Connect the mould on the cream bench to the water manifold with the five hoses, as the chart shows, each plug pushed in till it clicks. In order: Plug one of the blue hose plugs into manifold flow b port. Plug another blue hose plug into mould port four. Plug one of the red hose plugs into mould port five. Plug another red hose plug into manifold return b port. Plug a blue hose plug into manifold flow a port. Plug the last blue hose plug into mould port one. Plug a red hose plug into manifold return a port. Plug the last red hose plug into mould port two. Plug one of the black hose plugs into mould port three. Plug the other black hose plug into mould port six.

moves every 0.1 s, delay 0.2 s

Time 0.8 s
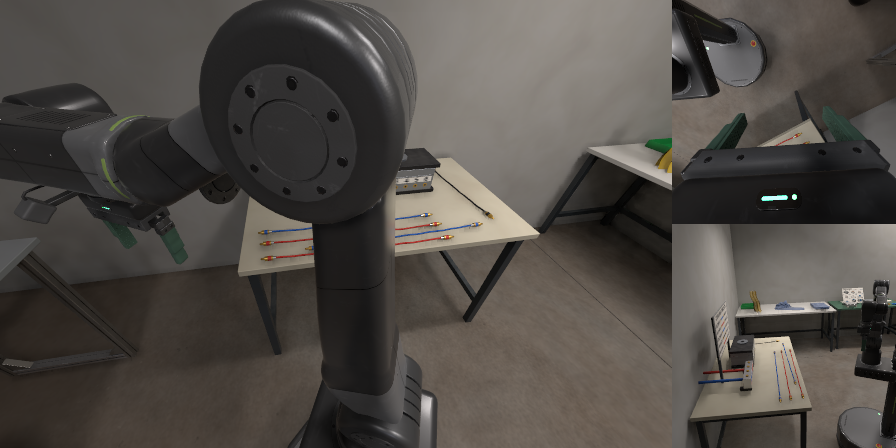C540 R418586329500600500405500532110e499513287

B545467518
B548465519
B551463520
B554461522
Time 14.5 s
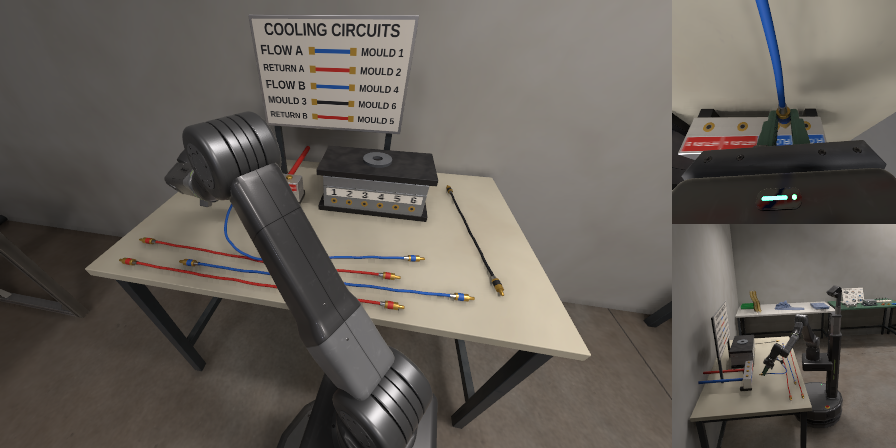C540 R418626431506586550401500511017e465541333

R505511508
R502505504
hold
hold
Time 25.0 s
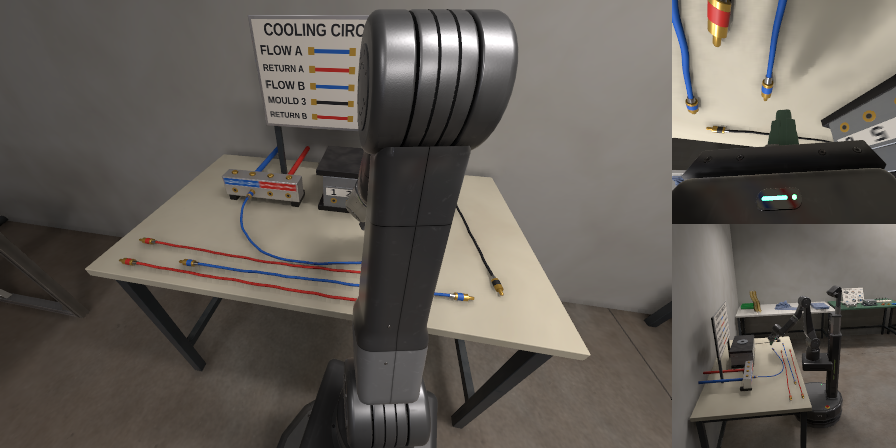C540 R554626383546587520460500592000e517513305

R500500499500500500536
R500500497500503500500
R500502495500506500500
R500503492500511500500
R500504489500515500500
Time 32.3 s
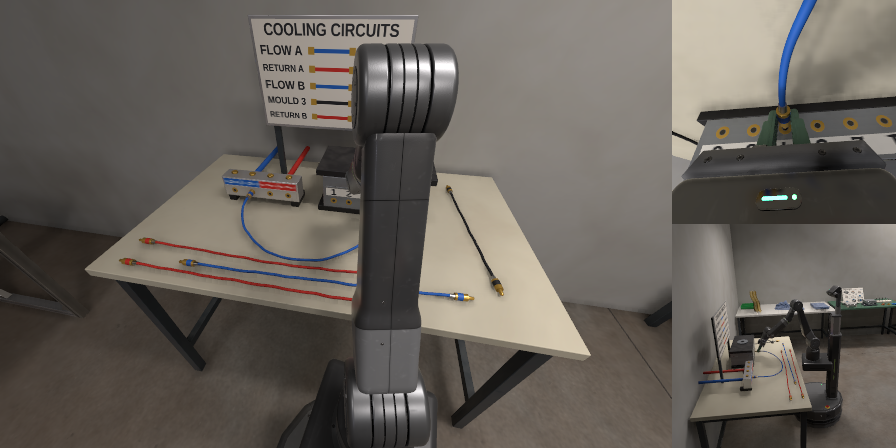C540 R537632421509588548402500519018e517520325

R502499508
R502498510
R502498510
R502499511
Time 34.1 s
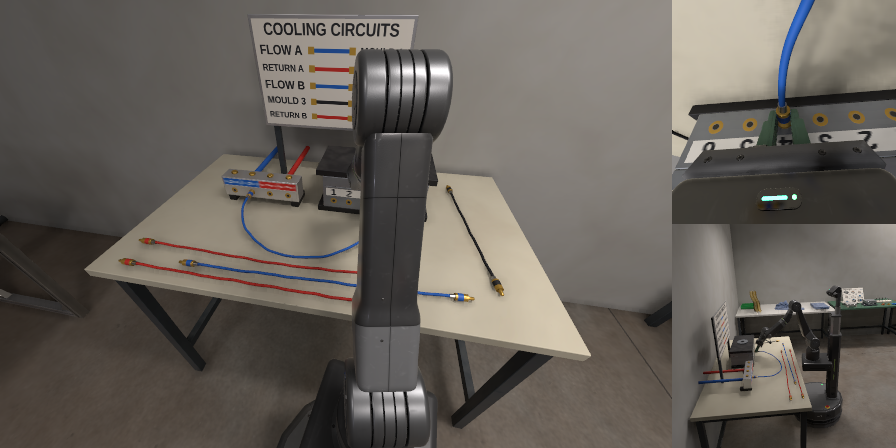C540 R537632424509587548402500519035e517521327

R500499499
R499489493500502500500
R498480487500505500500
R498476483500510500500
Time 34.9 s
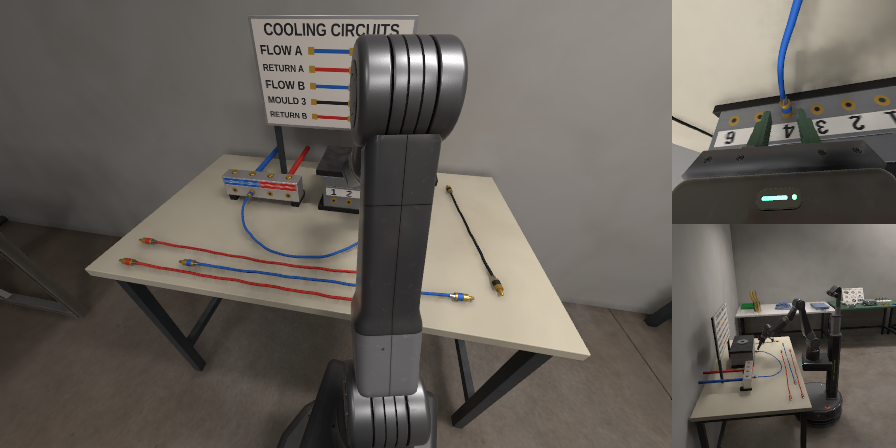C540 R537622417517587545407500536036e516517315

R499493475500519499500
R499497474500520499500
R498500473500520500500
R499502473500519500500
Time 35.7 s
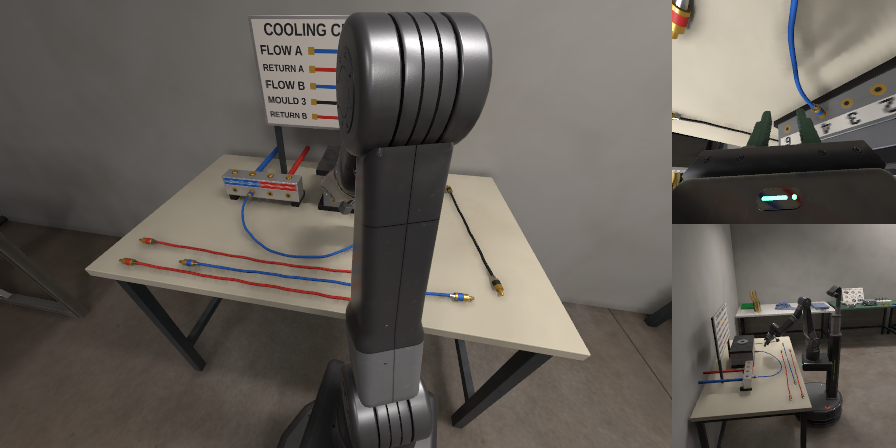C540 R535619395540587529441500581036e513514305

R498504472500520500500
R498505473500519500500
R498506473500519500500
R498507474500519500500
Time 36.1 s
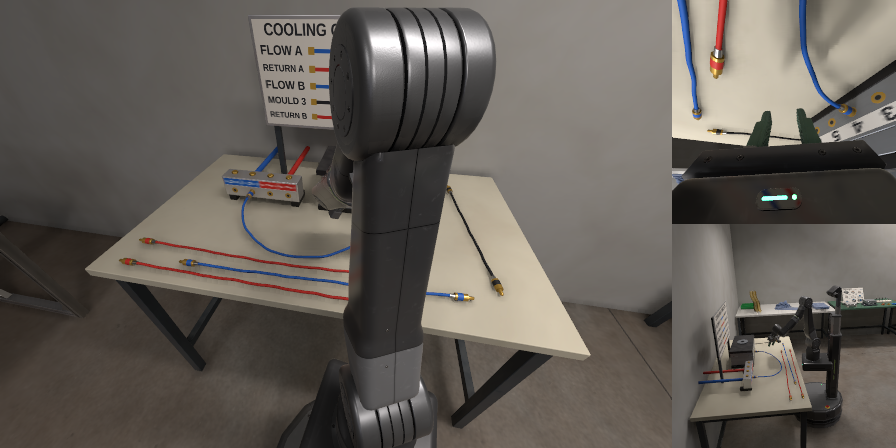C540 R535621384547587517467500594036e512513302

R498507474500519500500
R498508474499519500500
R497509475499518500500
R497509477500516500500
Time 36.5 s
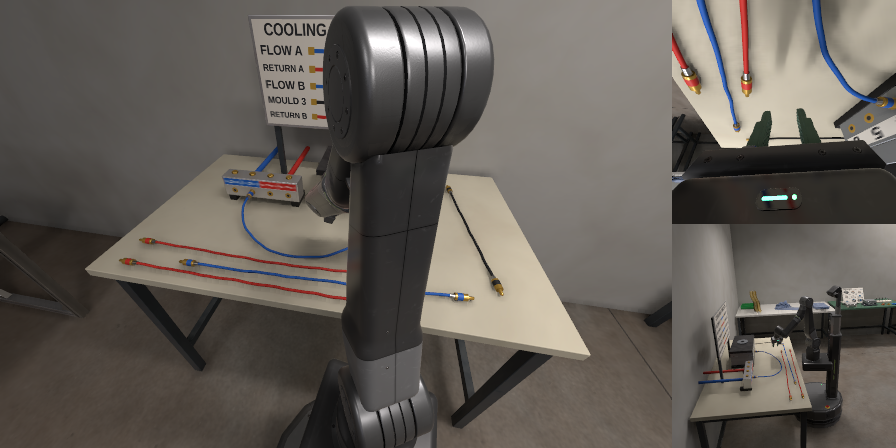C540 R534624373550586503494499600036e511513302

R498509478500513500500
R498508481500509500500
R499507486500505500500
R500504492
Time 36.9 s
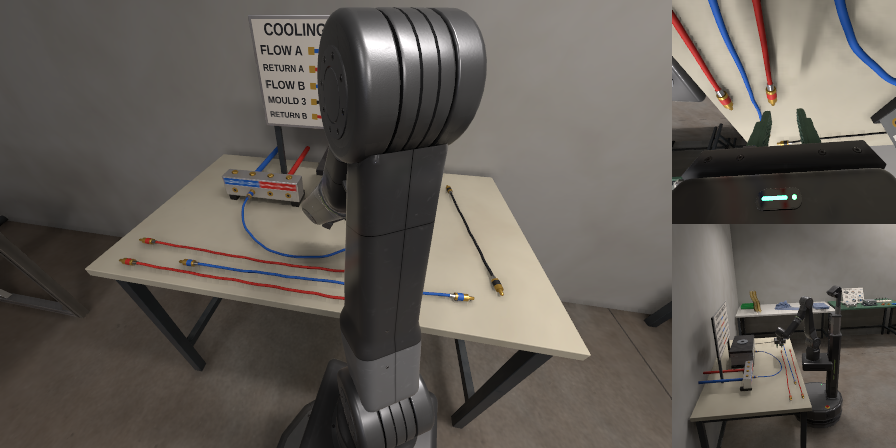C540 R532628363550586492516500599036e511513302

R500501497
hold
hold
hold
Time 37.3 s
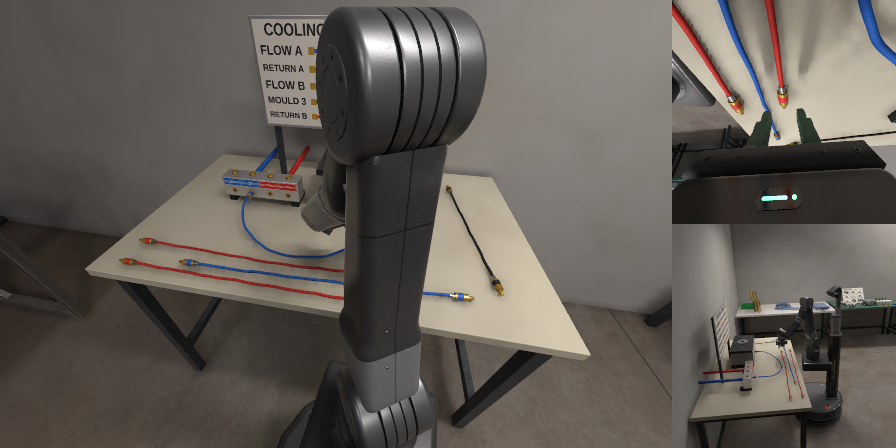C540 R532629360550586491519500598036e510513302

hold
R501500500
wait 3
R505510498
R510520497499500501500
R512525498
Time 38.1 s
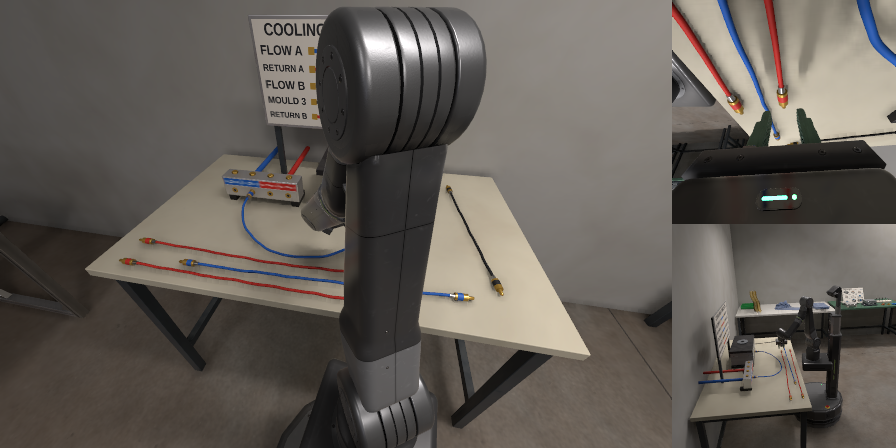C540 R533631360550586491519500598036e510513303

R510524498
R506519498
R504513498
R502506499
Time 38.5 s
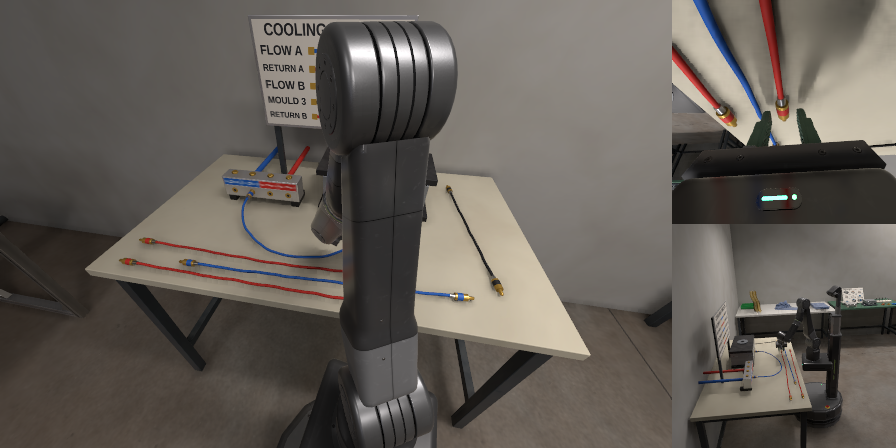C540 R537641359549587490519501598036e509516312

hold
hold
R500500500501500500464
hold
R500500499500500500500
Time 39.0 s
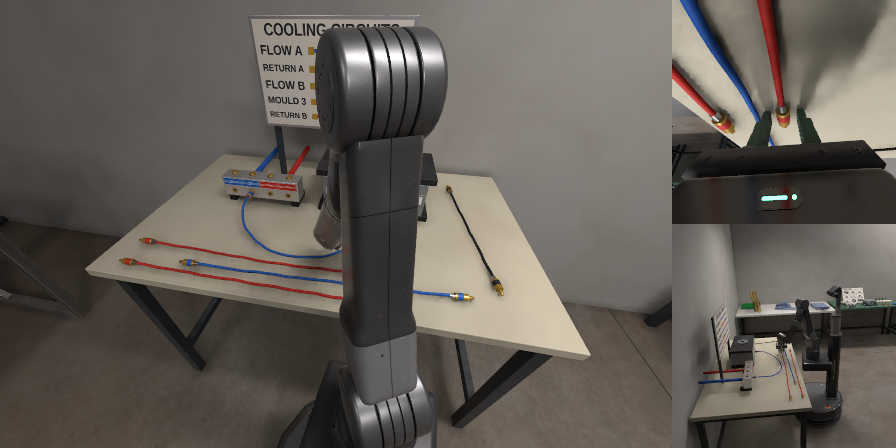C540 R537642359549587490519500598036e509516313

hold
hold
hold
R501497500
R501488501500498500500
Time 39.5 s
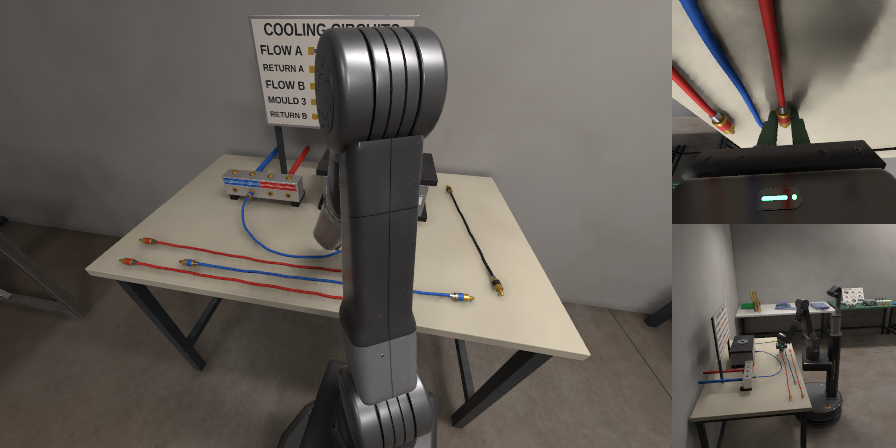C540 R537642359549587490519500598017e509516313

R501478503500495500500
R502474507500490500500
R504475510500485500500
R504478513500482500500
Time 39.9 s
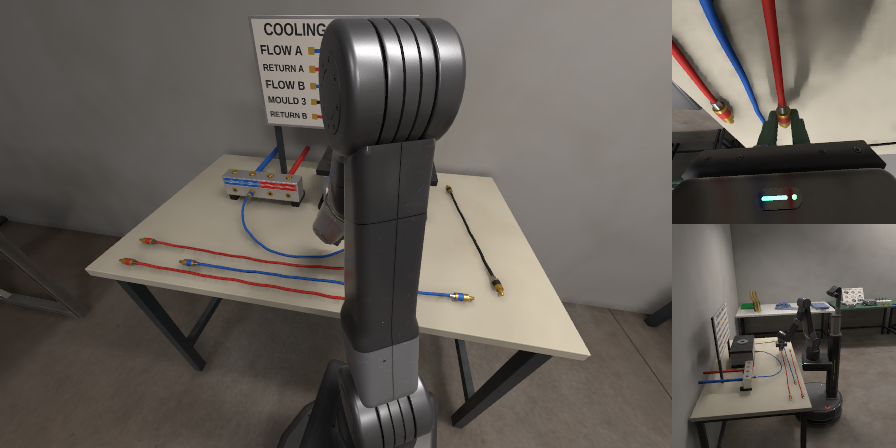C540 R538635361549587494511500599017e511514306

R504481515500480500500
R505484518500480500500
R506487520501481500500
R506491522501481500500
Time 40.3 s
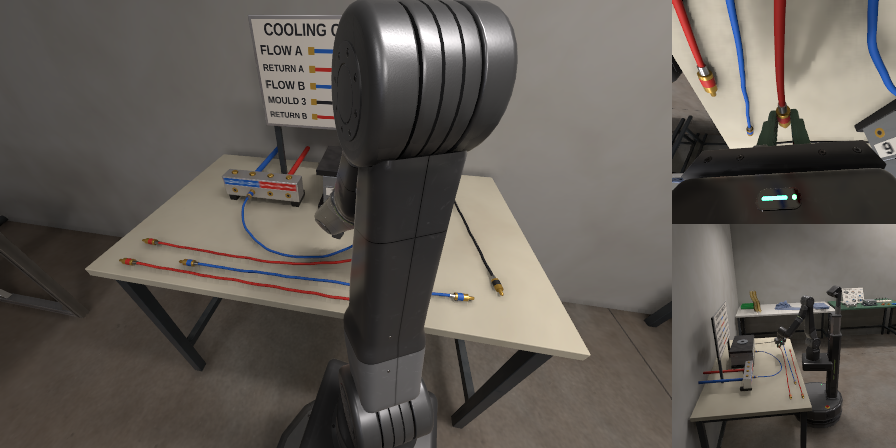C540 R539627368549587508483501599017e514512298

R506494523500481500500
R506496524500481500500
R506498524500481500500
R506499523501481500500
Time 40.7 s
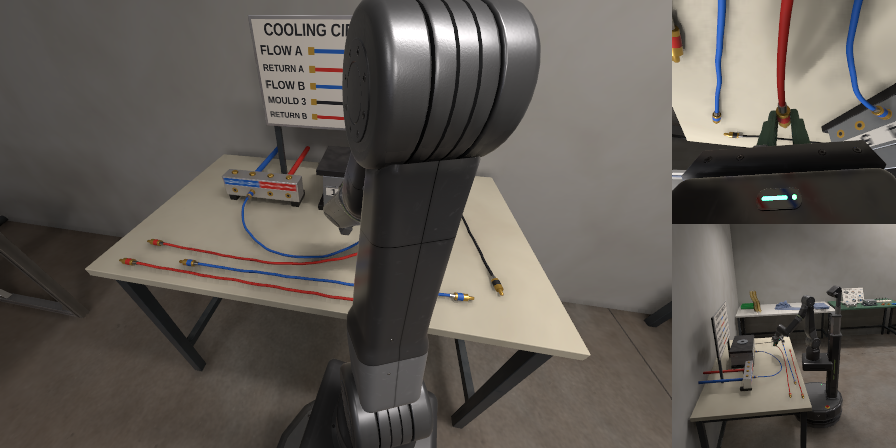C540 R542624378545587521456500590017e515512297

R506499524501481500500
R505499524501481500500
R505500523500481500500
R505500522500481500500
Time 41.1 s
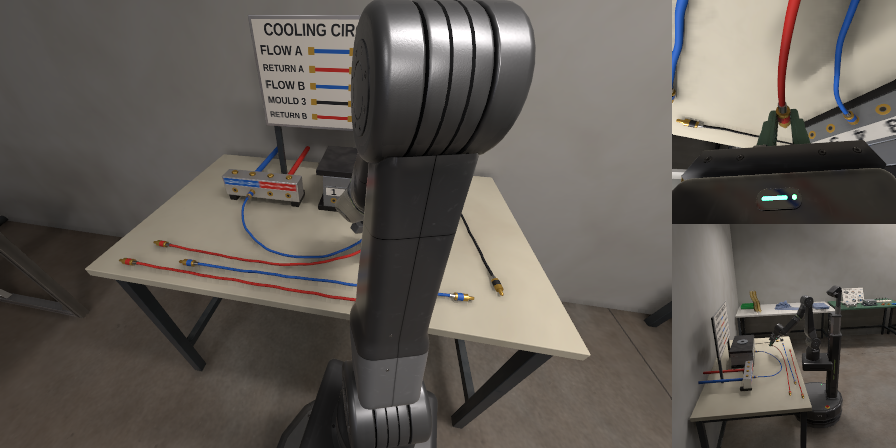C540 R544624388537587533433500574017e516513300

R505500523500481500500
R505501523500480500500
R505503523500481500500
R504506521501481500500
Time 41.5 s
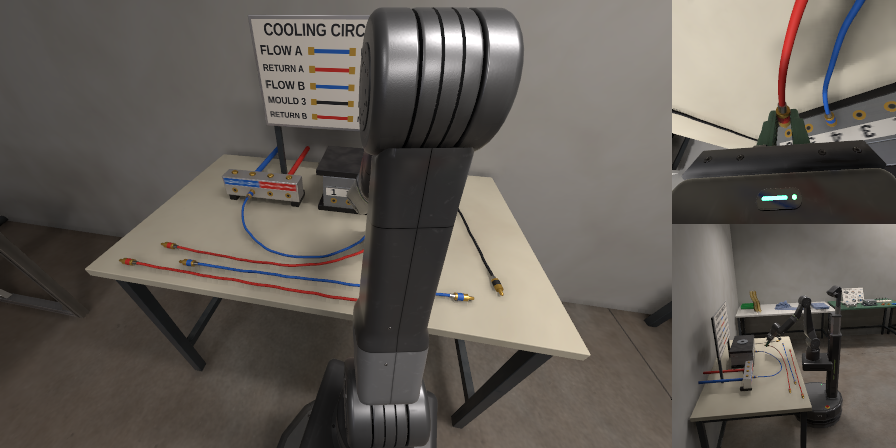C540 R547624398526587542415500552017e518514305

R503509519500482500500
R503511517500484500500
R502512515500487500500
R501512511500491500500
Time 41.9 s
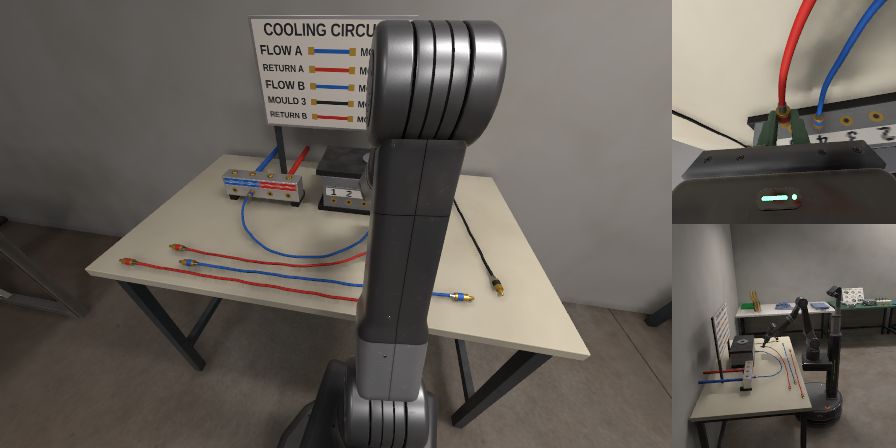C540 R548628407514587547404500528017e520516313

R501510507500495500500
R501506503
hold
hold
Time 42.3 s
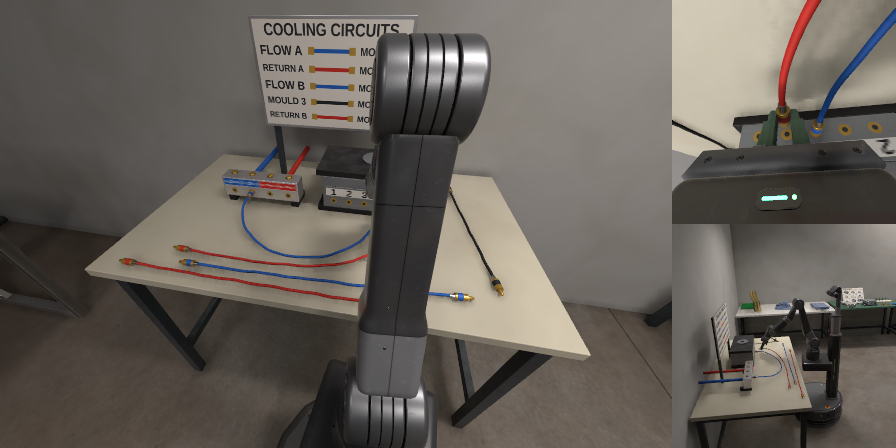C540 R549633410509587548402499520017e521518319

hold
hold
R499499499500499500500
hold
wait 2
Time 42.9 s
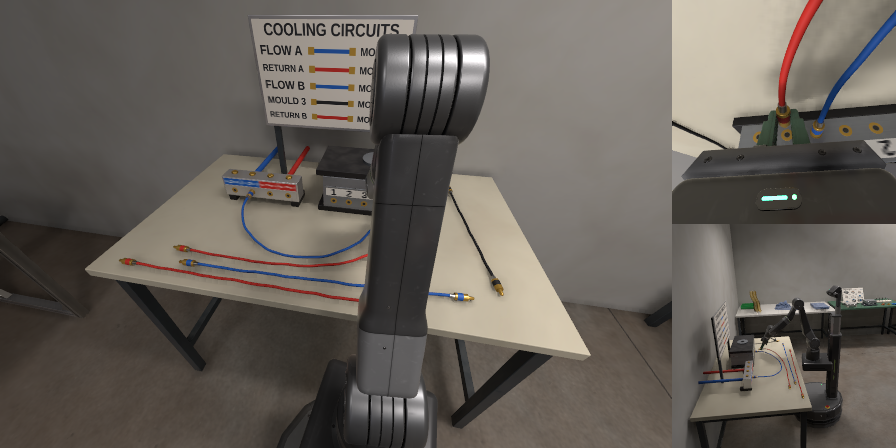C540 R548632410509587549402500519017e521518319

R500499502
R501498506500500499500
R501498509
R502498510500499500500
R502499510
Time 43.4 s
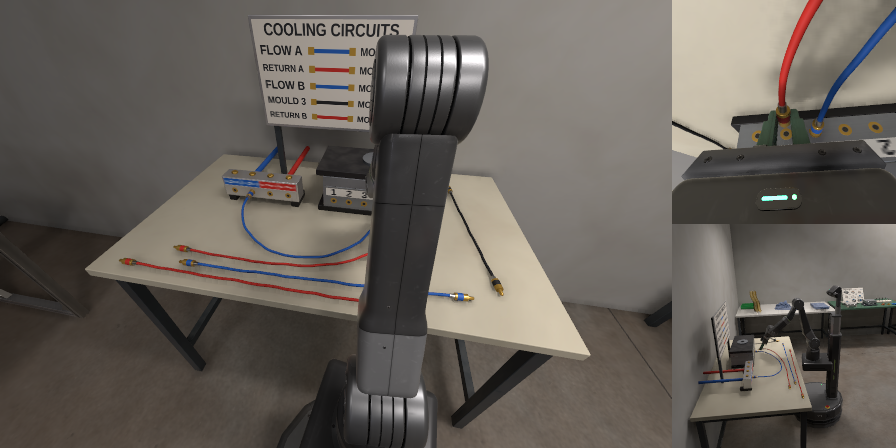C540 R549632412510587548402500519017e521518320

R502499510
R502499509
R502499508
R502499507
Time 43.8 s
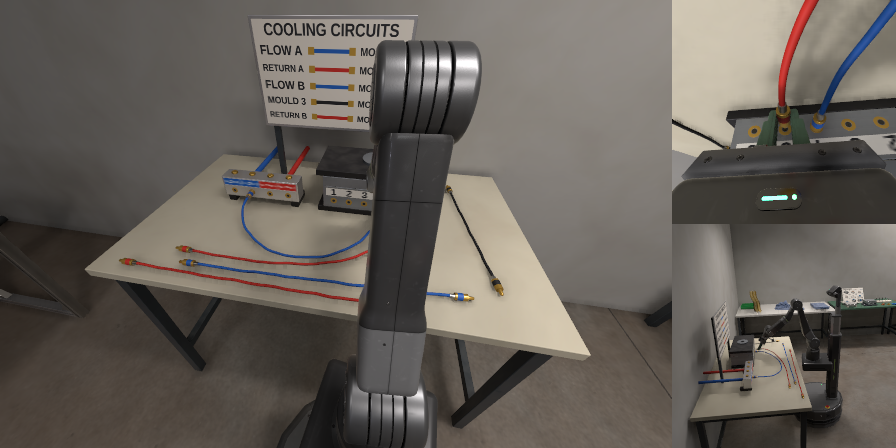C540 R549632417509587548402500519017e522520323

R502499508
R502499508
R501498510
R502498511
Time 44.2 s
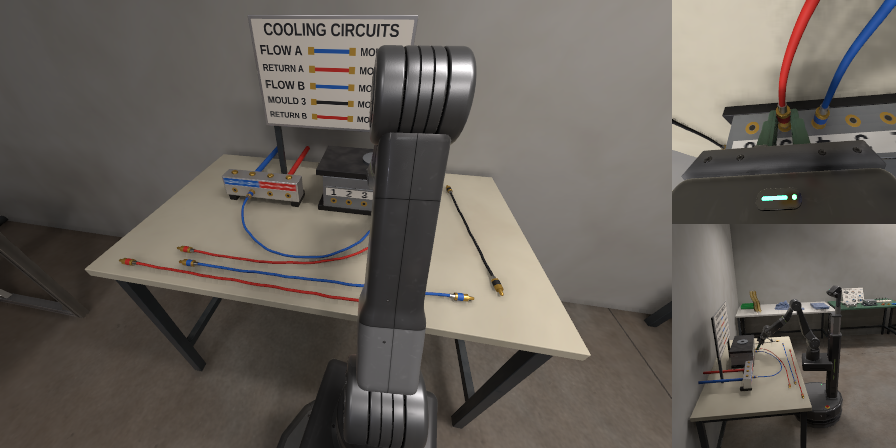C540 R550632420509587548402500519017e522521326

R502498510
R502498510
R501498509
R500498504
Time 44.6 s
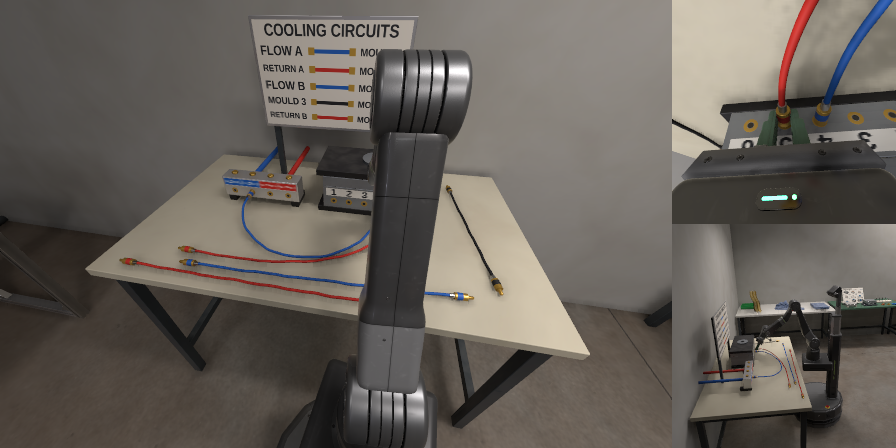C540 R551632422509588547402500519017e523522328

R499498500
R499498498
R499498496
hold
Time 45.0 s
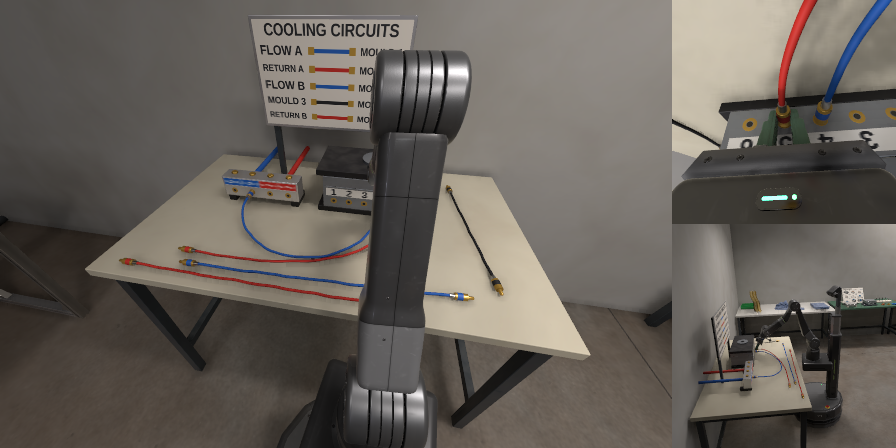C540 R551632422509587548402500519017e523522327

hold
R499498496499500500519
hold
hold
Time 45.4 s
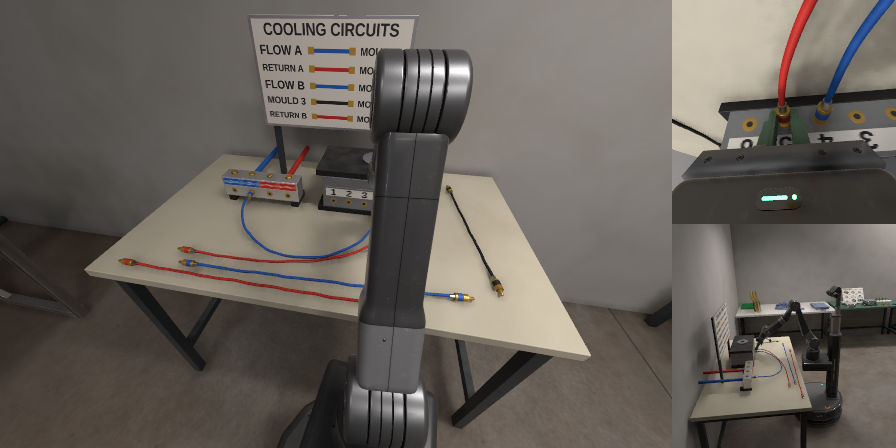C540 R551632422509587548402500519017e522521327

hold
R499498497
hold
R500499499
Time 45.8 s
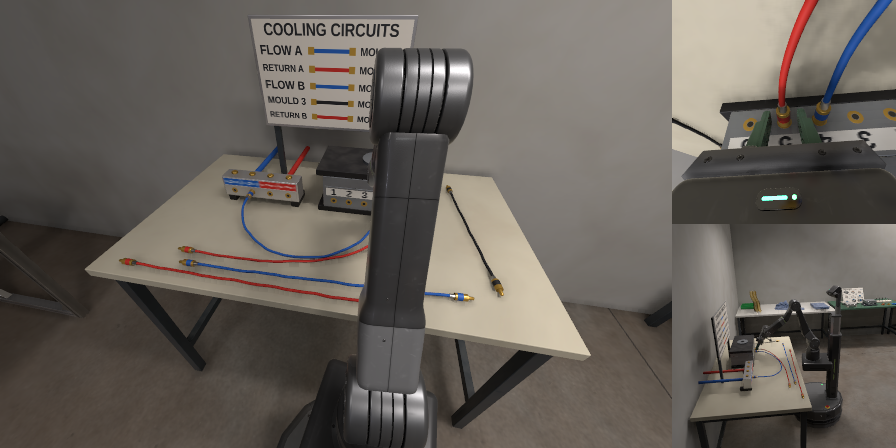C540 R550632422509587548402500519036e522521326

R499489493
R496478485501499500500
R489469479501496500500
R481467476500493500500
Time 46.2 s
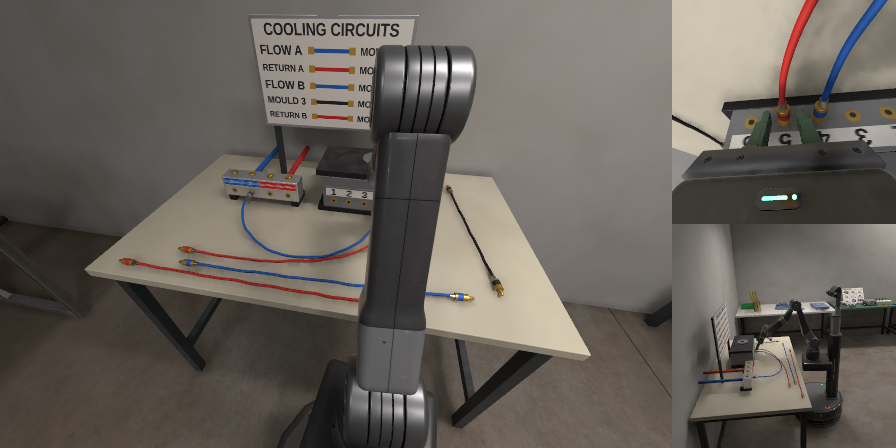C540 R550628419509587548402500518036e522519321

R466476479500489500500
R452488484500485500500
R445497488499484500500
R443500490500484500500
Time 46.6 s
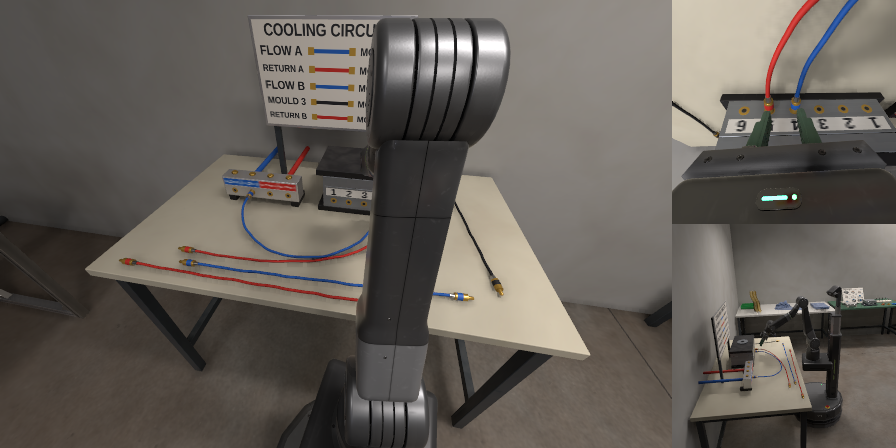C540 R536618411502587549400500503036e518514307

R442502490500483500500
R442502490500483500500
R442502489500483501500
R442502489500483501500
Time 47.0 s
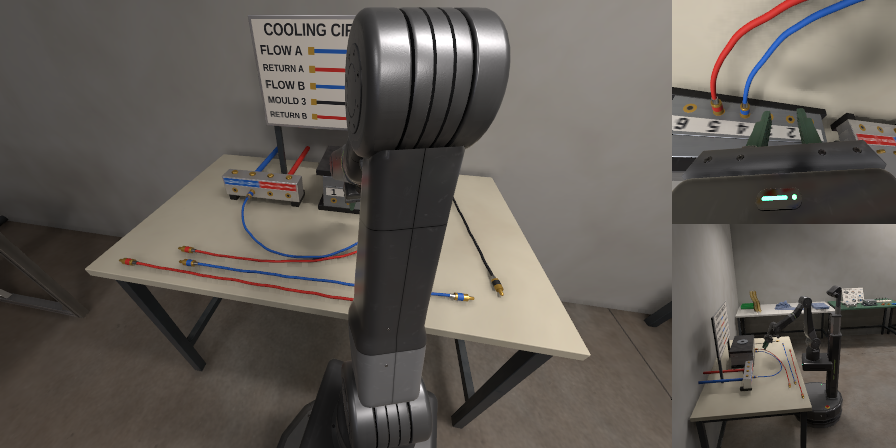C540 R512618406491587548402501479036e514513303

R442502490500483501500
R442502490500483501500
R442502490500483501500
R443502489500483500500
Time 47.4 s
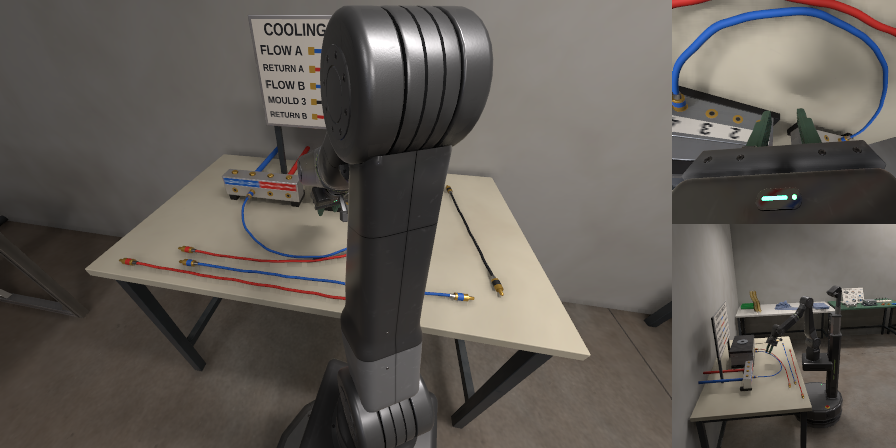C540 R487619402479587545410501456036e510513302

R443502489500483500500
R442501489500483501500
R442501489499483501500
R443502489499483501500
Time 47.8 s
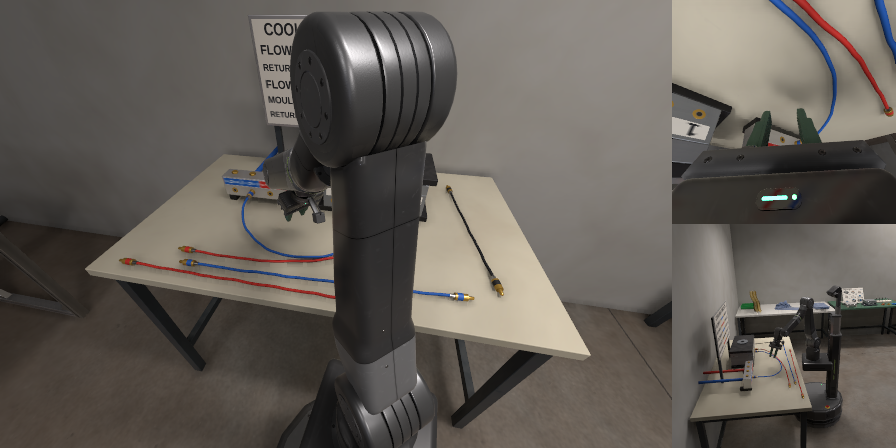C540 R463620398469587538424501435036e505514304

R443502489500483501500
R443502489500483501500
R443502489500483501500
R444502489500483501500
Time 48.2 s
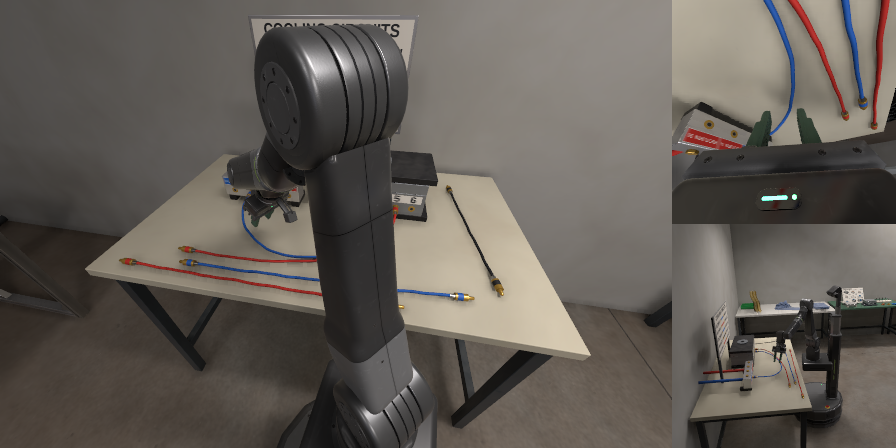C540 R438621393460587529442501418036e497517308

R444503488500483500500
R444505489500484500500
R446509489500485501500
R449512489500486501500
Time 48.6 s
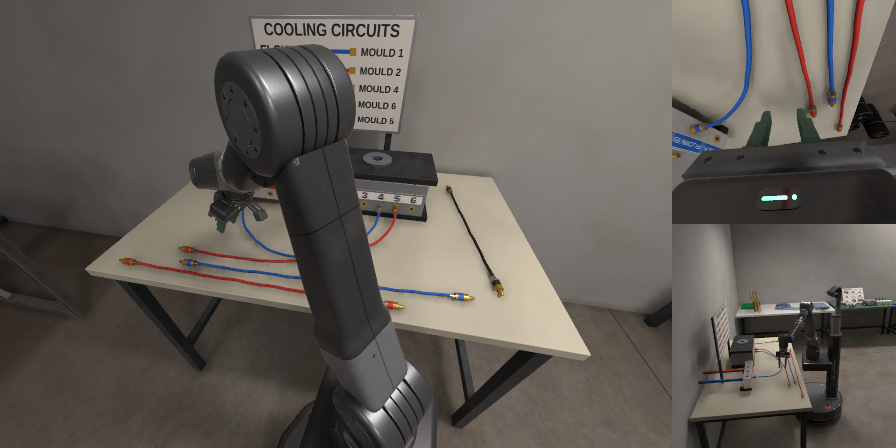C540 R414622388455587519464501407036e486521312

R456513491500490501500
R465513493500494501500
R476510495
R485506497
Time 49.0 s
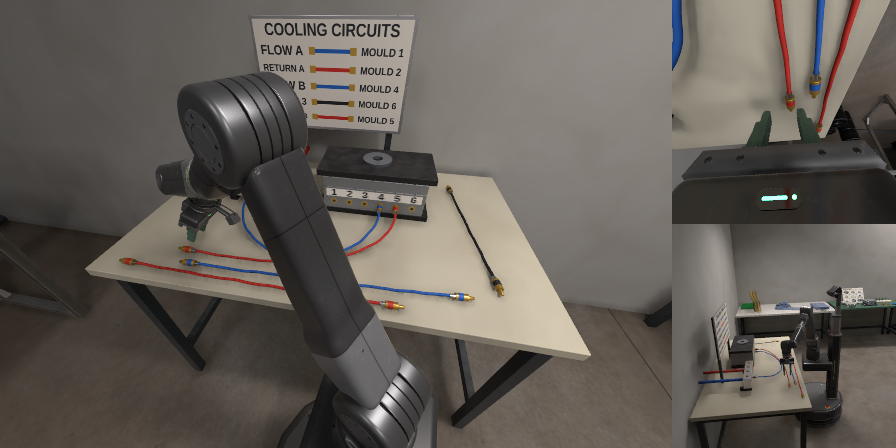C540 R395628384452587511478501402036e474527317

R493503499
hold
hold
hold
